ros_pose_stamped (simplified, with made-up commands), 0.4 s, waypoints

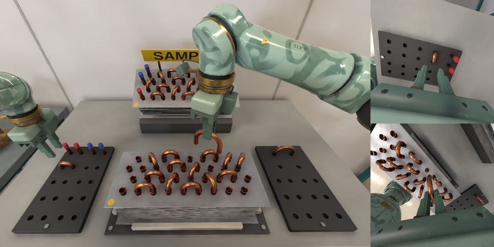R 467 -57 247, -1 -1 -100, 87 -49 0, 11. L 520 413 122, 0 -1 -100, 100 1 0, 27. Base. Head 0 41. Camera 174 1 526, 76 0 -65, 0 -100 0
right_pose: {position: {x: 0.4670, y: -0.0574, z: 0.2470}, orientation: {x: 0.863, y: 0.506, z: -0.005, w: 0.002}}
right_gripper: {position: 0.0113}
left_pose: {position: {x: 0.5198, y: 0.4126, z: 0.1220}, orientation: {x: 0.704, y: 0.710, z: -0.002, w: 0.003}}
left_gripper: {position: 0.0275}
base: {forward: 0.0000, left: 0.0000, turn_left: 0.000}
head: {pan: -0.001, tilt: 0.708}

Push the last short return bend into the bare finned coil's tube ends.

right_pose: {position: {x: 0.4636, y: -0.0410, z: 0.2357}, orientation: {x: 0.862, y: 0.506, z: -0.003, w: 0.000}}
right_gripper: {position: 0.0000}
left_pose: {position: {x: 0.5231, y: 0.4172, z: 0.0841}, orientation: {x: 0.704, y: 0.710, z: 0.001, w: 0.004}}
base: {forward: 0.0002, left: 0.0007, turn_left: 0.001}
